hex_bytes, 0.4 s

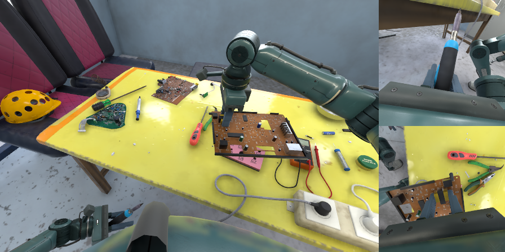R 109 352 385, -4 100 2, 3 -2 100, 30. L -224 695 206, 88 37 30, 32 1 -95, 26. Base. Head -10 45. Camera 1165, 0 71 71, 100 0 0

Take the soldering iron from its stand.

800800800800800800FF57DC80382E80B8507F8FF5800800800800800
